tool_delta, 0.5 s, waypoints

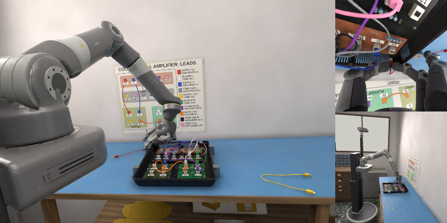R -66 375 1001, -27 83 48, -96 -18 -23, 4, tips 0 -15 158, 30 94 177, 0 12 161, -30 94 177. Base. Camera 437, -2 19 98, 100 8 0

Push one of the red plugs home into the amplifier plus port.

R501501502500500500496t500505497i500499500m500491496r500500500 B500500500
